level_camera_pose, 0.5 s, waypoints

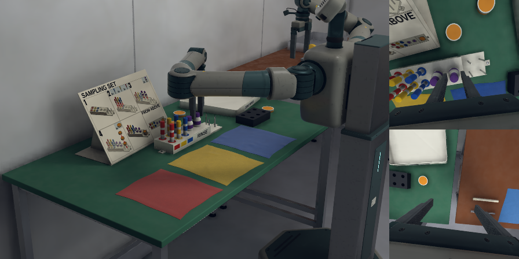R 525 641 2682, 0 100 0, 62 0 79, 128. L 14 807 2234, 1 100 0, 62 0 79, 42. Base. Camera 899, 0 36 93, 100 -1 0
R631660921500600500562500579128 L504702808501600500562500579042 B500500500

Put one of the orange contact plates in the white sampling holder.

L503697808500600500562500579042
